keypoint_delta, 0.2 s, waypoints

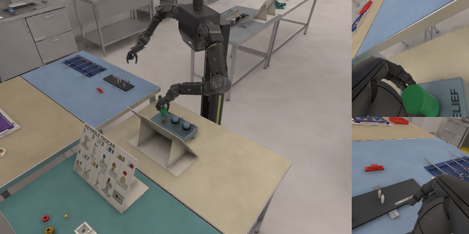R -359 933 1780, -4 88 -46, -100 0 9, 32, tips 13 8 104, 13 70 105, 5 37 62, -8 34 55, -18 33 50. L -102 1051 1331, 1 100 -1, 99 -1 -13, 39, tips 11 -14 104, 20 -66 105, 4 -66 105, -9 -36 47, -18 -35 43. Base. Camera 1154, -1 64 76, 100 2 0

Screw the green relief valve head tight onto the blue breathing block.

R499500500501500500501501500t500500500i500501500m500500500r500500500l500500499 L501500497478501486522501522t505478495i499511498m500511498r500501499l500500500 B500500500
